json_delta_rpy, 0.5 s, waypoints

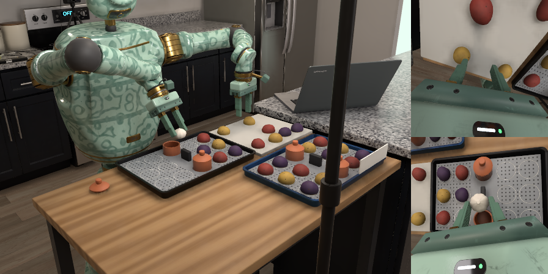R 397 27 105, 55 11 -83, 19 -98 0, 40. L 364 362 78, 1 -1 -100, 17 -99 1, 52. Base. Camera 1386 -701 596, -70 60 -39, 66 75 -3

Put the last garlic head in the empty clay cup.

{"right": {"position": {"x": -35.2, "y": -3.2, "z": -13.8}, "rotation": {"roll": -0.5, "pitch": 0.0, "yaw": -3.5}, "grip": 0.33}, "left": {"position": {"x": -13.0, "y": 47.2, "z": -17.0}, "rotation": {"roll": 0.6, "pitch": 0.4, "yaw": -1.6}}, "base": {"forward": -0.1, "left": -0.1, "turn_left": 0.0}}
